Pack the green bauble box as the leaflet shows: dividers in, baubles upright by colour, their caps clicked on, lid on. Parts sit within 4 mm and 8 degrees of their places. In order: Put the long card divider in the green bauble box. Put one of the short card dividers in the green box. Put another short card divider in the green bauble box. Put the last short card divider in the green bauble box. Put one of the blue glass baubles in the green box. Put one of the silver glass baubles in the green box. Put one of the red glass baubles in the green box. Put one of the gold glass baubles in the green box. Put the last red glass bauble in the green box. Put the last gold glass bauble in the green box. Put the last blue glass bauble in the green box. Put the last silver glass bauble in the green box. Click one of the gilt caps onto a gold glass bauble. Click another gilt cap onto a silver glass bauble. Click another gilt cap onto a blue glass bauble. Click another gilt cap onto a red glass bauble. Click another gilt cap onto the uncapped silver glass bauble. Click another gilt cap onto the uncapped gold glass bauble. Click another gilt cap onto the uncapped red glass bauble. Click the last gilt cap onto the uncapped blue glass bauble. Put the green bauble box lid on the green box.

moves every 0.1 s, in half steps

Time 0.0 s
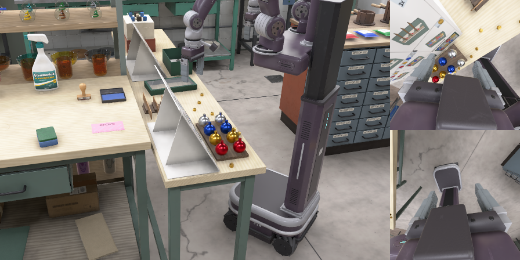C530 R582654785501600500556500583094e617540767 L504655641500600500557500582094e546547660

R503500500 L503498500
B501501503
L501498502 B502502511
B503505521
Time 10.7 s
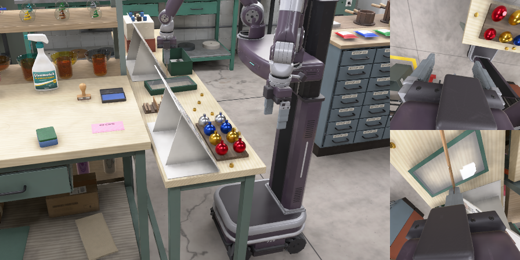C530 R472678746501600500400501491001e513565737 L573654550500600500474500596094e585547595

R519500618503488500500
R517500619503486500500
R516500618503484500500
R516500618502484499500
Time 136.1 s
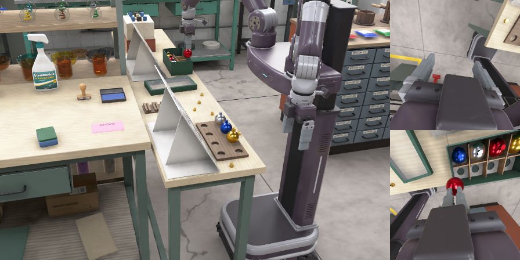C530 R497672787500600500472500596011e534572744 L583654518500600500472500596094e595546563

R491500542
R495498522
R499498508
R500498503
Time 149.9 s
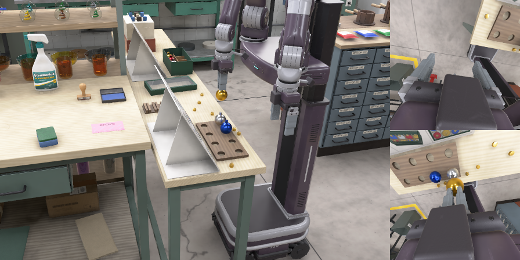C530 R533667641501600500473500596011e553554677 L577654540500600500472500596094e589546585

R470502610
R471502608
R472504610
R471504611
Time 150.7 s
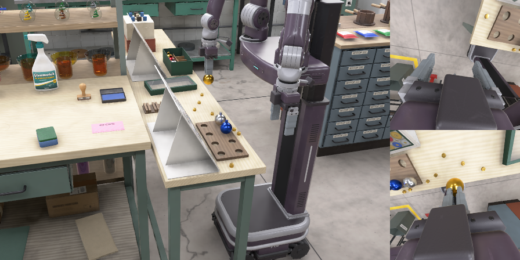C530 R521668688501600499473501596011e547548701 L577654540500600500472500596094e589546585

R471504611504500502500e475496548
R470504610e479498549
R469504612e481502552
R469502612e483504554
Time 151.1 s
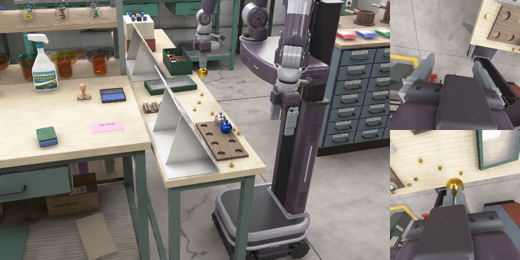C530 R515669711501600499473501596011e542547712 L577654540500600500472500596094e589546585

R469502612e481506555
R472504613e480510554
R472504613e481512555
R469504612504500502500e481514555
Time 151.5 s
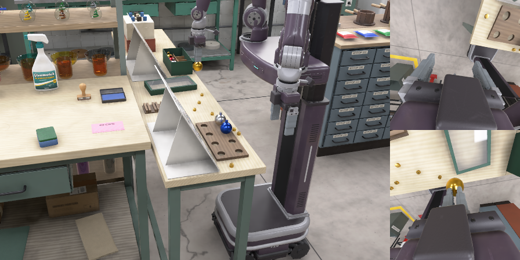C530 R509670734501600499473501596011e538549725 L577654540500600500472500596094e589547585

R469502612e481516555
R471502611e481518555
R471502611
R471504611
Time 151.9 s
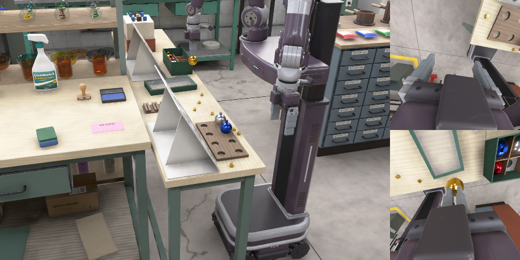C530 R503671757500600499473501596011e535553738 L576654540500600500472500596094e589546585

R471504611
R470502610
R470502610
R471504611503498500500
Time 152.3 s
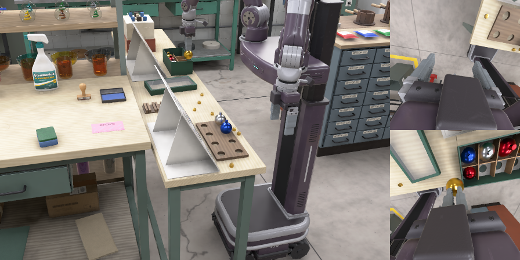C530 R497672780501600499472501596011e531560751 L576654540500600500472500596094e589546585

R471504608
R472502603
R477502588
R484502568
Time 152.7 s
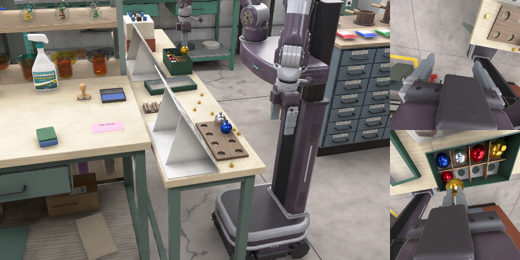C530 R492673800501600499472501596011e529569762 L576654540500600500472500596094e589546585

R489500543
R494498524
R498498510
hold
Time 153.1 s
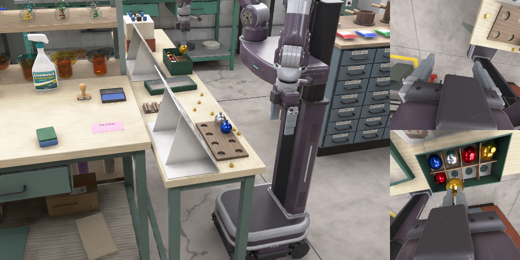C530 R491673805501600500472500596011e528572765 L576654540500600500472500596094e589546585

R500498500503500500500
hold
hold
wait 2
R503498497
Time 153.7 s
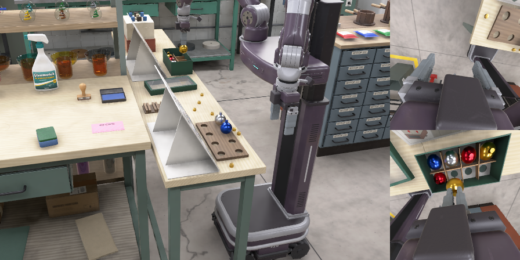C530 R491673805501600501472499596011e528572765 L576654540500600500472500596094e589546585

hold
hold
hold
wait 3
R501518502
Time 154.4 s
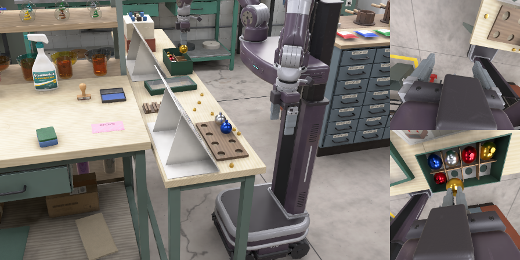C530 R491673805501600501472499596011e528572765 L576654540500600500472500596094e589546585

R503542503
R503560503
R501570502
R500570500
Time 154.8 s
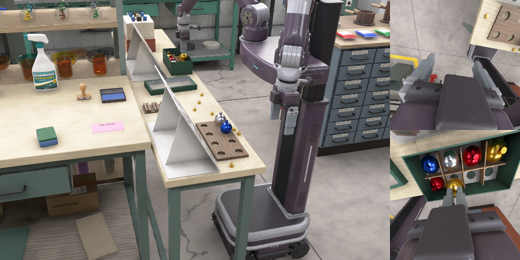C530 R491687805501600501472500596011e525580768 L576654540500600500472500596094e589546585

R502560499
R502540499
R503524500
hold
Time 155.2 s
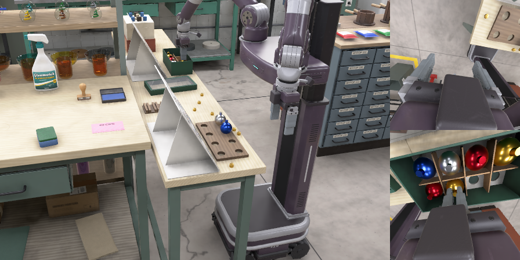C530 R491695805501600501472499596011e524587769 L576654540500600500472500596094e589546585

hold
hold
R500500500500502500511
hold
hold
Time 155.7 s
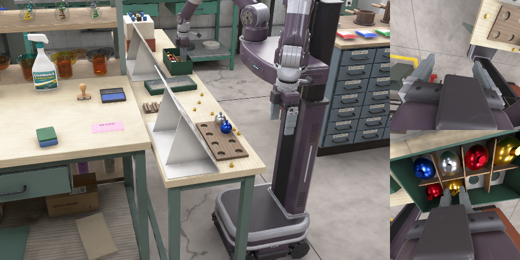C530 R491695805501600501473499596022e524587769 L576654540500600500472500596094e589546585

hold
hold
hold
R502466499
R503436495500500500508
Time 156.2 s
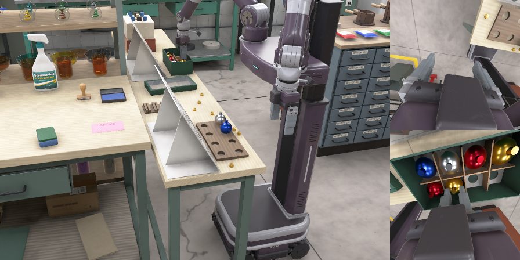C530 R491691805501600501473499596022e524585769 L576654540500600500472500596094e589546585

R511426470
R519438439
R524462414
R528486397
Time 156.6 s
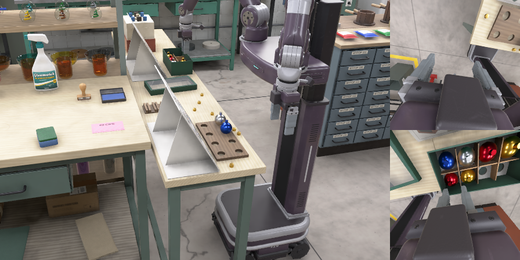C530 R495681791500600502473498596030e527571761 L577654540500600500472500596094e589546585

R530498393
R530500393
R532502392497500500500
R532502392
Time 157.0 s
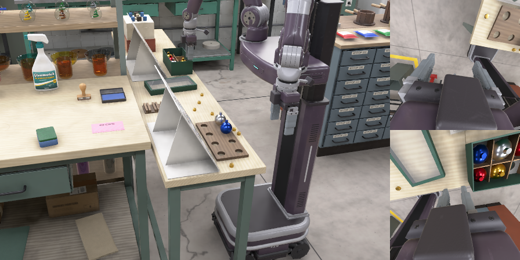C530 R501681768500600502473498596030e529563749 L576654540500600500472500596094e589546585

R532504392
R532504392
R530506390
R530506390
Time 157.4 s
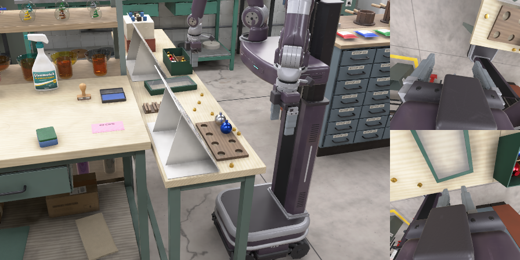C530 R506682744501600502473498596030e529559736 L576654540500600500472500596094e589546585

R532506392
R532506392
R532506392
R532506392
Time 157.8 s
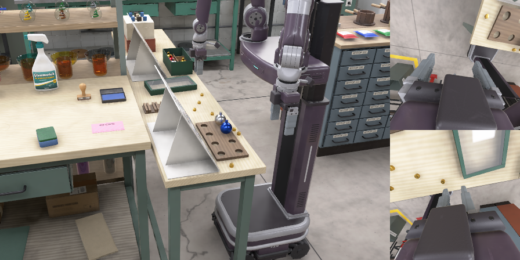C530 R512683722501600502473498596030e530558721 L576654540500600500472500596094e589546585

R532506389
R532506389
R532506389
R533508391494500500500
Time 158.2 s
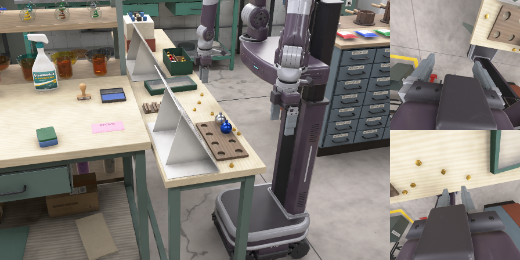C530 R518684698500600503473497596030e534559705 L577654540500600500472500596094e589546585

R534508392
R533506391
R532504389
R533506391
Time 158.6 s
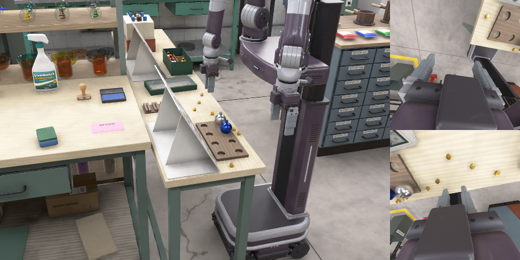C530 R524686675500600502473498596030e538561688 L576654540500600500472500596094e589546585

R533506391
R532504392
R533504391
R532504392
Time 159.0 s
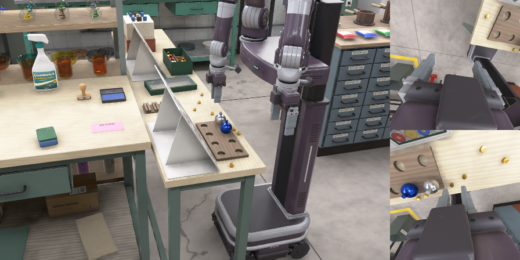C530 R530687652500600502473498596030e545565675 L577654540500600500472500596094e589546585

R532504392
R532504392
R533504393
R530504399
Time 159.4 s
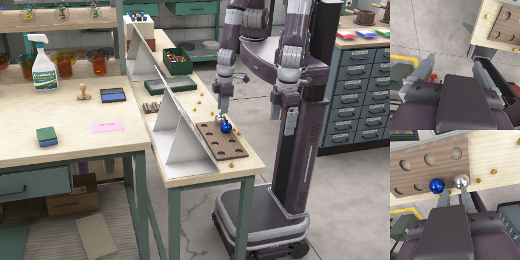C530 R537689629500600502473498596030e550571663 L577654540500600500472500596094e589546585

R526504413
R520502434
R512500458
R508500478
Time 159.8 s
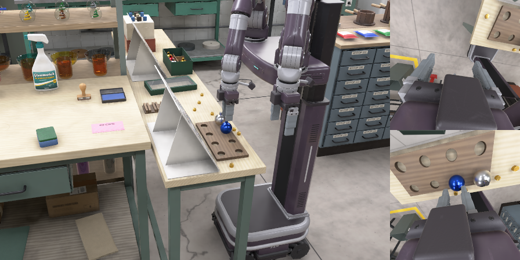C530 R540689616500600502473498596030e553576656 L577654540500600500472500596094e589546585

hold
R502498499
hold
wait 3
R501498504
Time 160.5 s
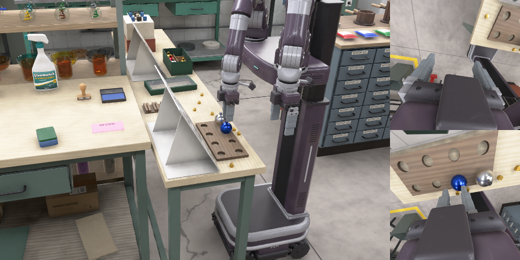C530 R540689615500600501473499596030e554577656 L577654540500600500472500596094e589546585

hold
hold
R500500503
hold
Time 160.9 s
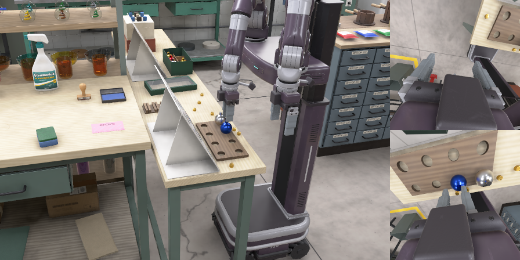C530 R540689616500600501473499596030e554577656 L577654540500600500472500596094e589546585

hold
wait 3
R499508511
R498516520500498500500
R499520517
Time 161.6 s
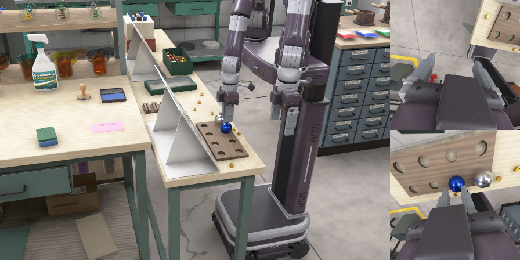C530 R540691618500600501472499596030e553577656 L577654540500600500472500596094e589546585

R499518508
R500514506
R501508504
hold
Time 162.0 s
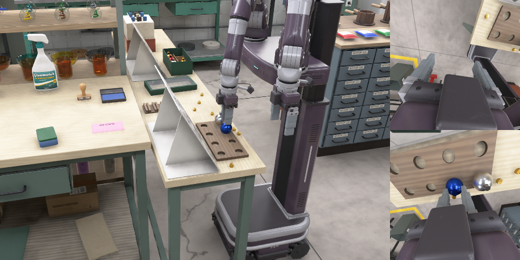C530 R539695619500600501472499596030e553579655 L577654540500600500472500596094e589546585

hold
R501498502500500500479
hold
hold
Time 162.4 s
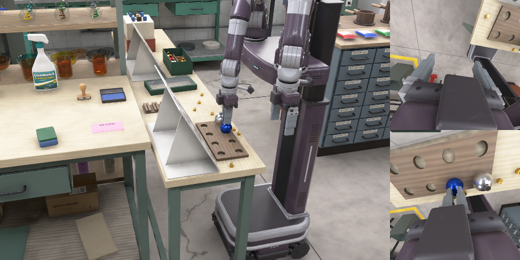C530 R539695619500600501472499596011e553580655 L577654540500600500472500596094e589546585

hold
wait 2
R500476503499500498496
R500450503499500498508
R501422502500500500500
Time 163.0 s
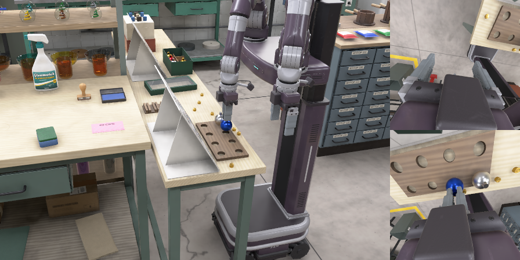C530 R539690618501600500472500596011e553576657 L576654540500600500472500596094e589546585

R501408507
R493414532
R484432561
R476464586
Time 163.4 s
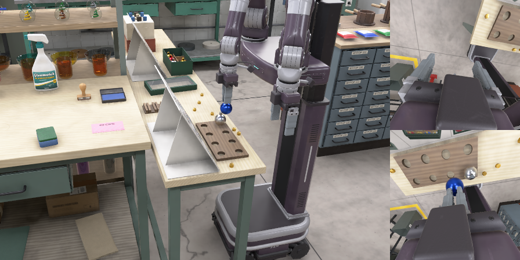C530 R538673625501600500472500596011e554562667 L577654540500600500472500596094e589546585

R472488603
R470500610
R469500612
R471500611
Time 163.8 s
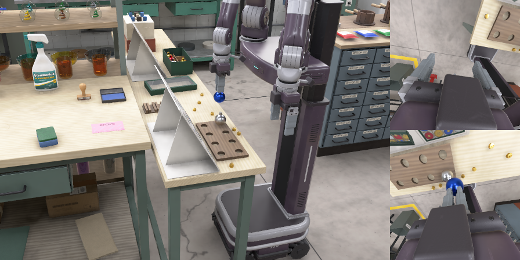C530 R532671647501600500472500596011e551555679 L576654540500600500472500596094e589546585

R471500611
R470500610
R469500612
R470500610503500503500
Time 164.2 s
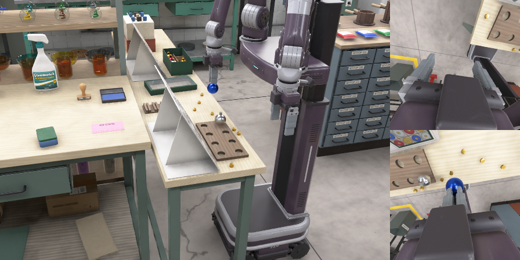C530 R526671670501600499472501596011e547551691 L577654540500600500472500596094e589546585

R471500611
R471500611e488494557
R471500611e487498556
R471502614e486498554
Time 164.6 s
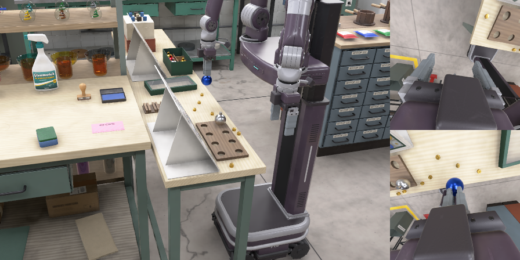C530 R520671693501600499472501596011e544550704 L577654540500600500472500596094e589547585

R469500612e483502554
R469500612e483504554
R471500611e483504554
R471500611506500500500e483506554
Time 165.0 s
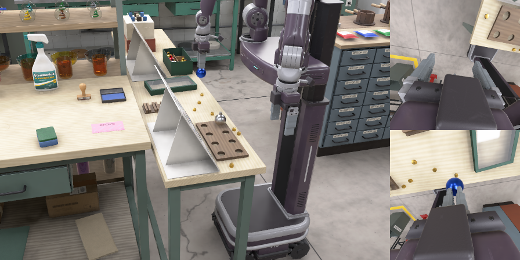C530 R514672716501600499472501596011e541550717 L577654540500600500472500596094e589547585

R471500614e484506555
R471500614e485510557
R472500613e485512557
R471500611e484514555
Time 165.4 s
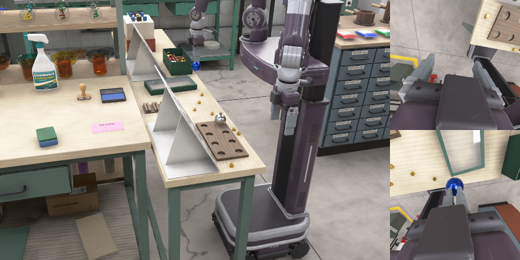C530 R508672739501600499472501596011e537552729 L577654540500600500472500596094e589547585

R471500611e484516555
R472500610e484520555
R471498611e484522555
R471500611e485526557
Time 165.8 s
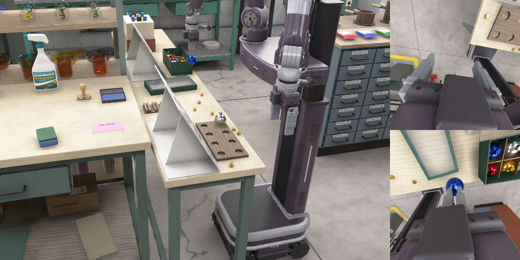C530 R502672762501600500472501596011e534556742 L576654540500600500472500596094e589547585

R471500611e484530555
R471500611e486534554 Le500498500
R471500611
R471500608
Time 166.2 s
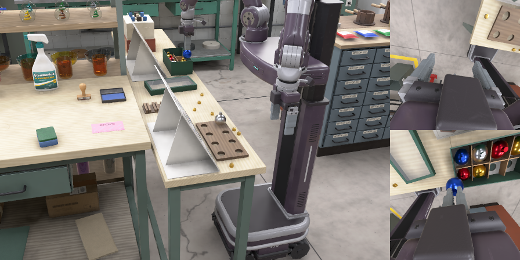C530 R496672785501600500472501596011e531564754 L576654540500600500472500596094e589547585

R471500608
R471500608
R473500604
R477498588
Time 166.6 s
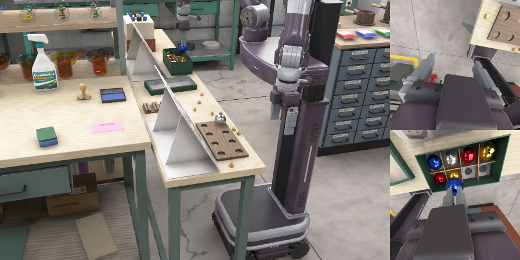C530 R490672808501600499472501596011e528575766 L576654540500600500472500596094e589547585

R483498567
R491500542
R497500524
R499498511
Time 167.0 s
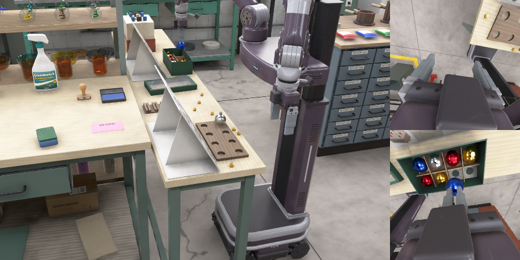C530 R487673818501600500472500596011e526582772 L576654540500600500472500596094e589547585

hold
hold
hold
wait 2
R502498496
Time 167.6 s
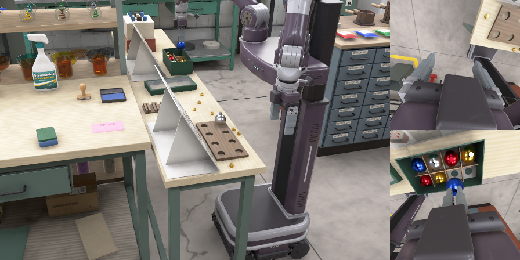C530 R487672819501600501472500596011e526582772 L576654540500600500472500596094e589547585

hold
hold
hold
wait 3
R504518502
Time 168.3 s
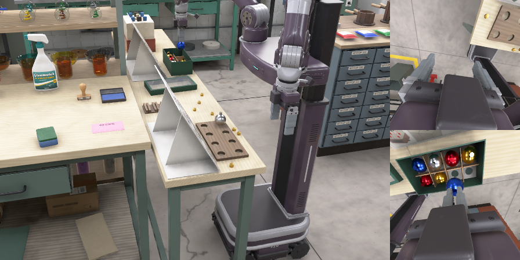C530 R487673819500600501472500596011e526582772 L576654540500600500472500596094e589547585

R505542503500502500500
R503562503
R500570503
R500570500
